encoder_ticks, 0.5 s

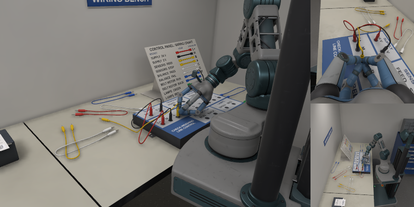R joints 103 -46 31 135 -52 27 35, 330 -187 889, 43 63 -65, 43 -77 -47, 6, tips 0 -15 155, 12 0 155, 0 10 154, -9 0 153. Torso joints 581. Base. Camera -93 601 1317, 53 -75 -41, -82 -58 0
3215,1524,2397,3579,1459,2350,2444,6,0,-15,155,12,0,155,0,10,154,-9,0,153,581,0,0,2048

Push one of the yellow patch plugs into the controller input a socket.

3187,1274,2140,3602,1709,2403,2685,29,0,-24,158,24,0,158,0,23,158,-22,0,157,579,0,0,2048
